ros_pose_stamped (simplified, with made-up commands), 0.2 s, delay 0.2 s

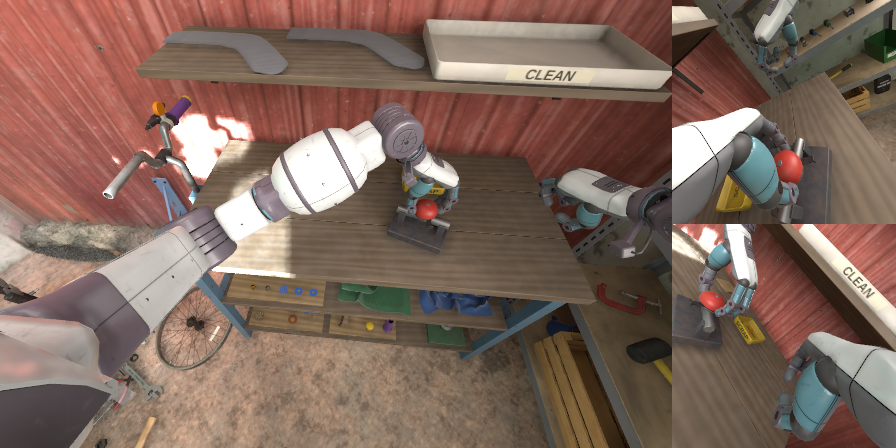R 725 -334 957, 35 -6 -94, 76 60 25, 9, tips 24 37 133, 26 79 136, 8 54 92. L 702 -64 906, 1 1 -100, -46 89 0, 50, tips 21 -22 153, 34 -93 155, 9 -92 155. Base. Camera 186 22 1438, 59 18 -79, 29 -96 0
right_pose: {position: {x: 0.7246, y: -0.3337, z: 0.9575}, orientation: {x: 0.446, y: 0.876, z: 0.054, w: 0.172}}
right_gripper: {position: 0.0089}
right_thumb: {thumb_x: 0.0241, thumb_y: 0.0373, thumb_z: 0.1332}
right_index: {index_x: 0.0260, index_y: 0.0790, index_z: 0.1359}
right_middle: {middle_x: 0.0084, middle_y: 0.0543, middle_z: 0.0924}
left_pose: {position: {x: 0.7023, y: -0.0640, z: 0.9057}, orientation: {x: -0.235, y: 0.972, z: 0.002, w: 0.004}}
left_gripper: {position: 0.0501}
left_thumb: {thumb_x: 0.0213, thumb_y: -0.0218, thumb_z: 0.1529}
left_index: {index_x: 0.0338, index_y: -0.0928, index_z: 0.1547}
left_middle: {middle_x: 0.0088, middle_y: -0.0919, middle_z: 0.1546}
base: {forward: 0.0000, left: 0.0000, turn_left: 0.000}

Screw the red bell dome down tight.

right_pose: {position: {x: 0.7244, y: -0.3337, z: 0.9577}, orientation: {x: 0.446, y: 0.876, z: 0.054, w: 0.172}}
right_thumb: {thumb_x: 0.0241, thumb_y: 0.0374, thumb_z: 0.1332}
right_index: {index_x: 0.0259, index_y: 0.0789, index_z: 0.1358}
right_middle: {middle_x: 0.0084, middle_y: 0.0544, middle_z: 0.0926}
left_pose: {position: {x: 0.7018, y: -0.0634, z: 0.9056}, orientation: {x: -0.121, y: 0.993, z: 0.002, w: -0.001}}
left_gripper: {position: 0.0352}
left_thumb: {thumb_x: 0.0230, thumb_y: -0.0455, thumb_z: 0.1485}
left_index: {index_x: 0.0323, index_y: -0.0790, index_z: 0.1517}
left_middle: {middle_x: 0.0085, middle_y: -0.0791, middle_z: 0.1511}
base: {forward: 0.0001, left: 0.0001, turn_left: 0.000}
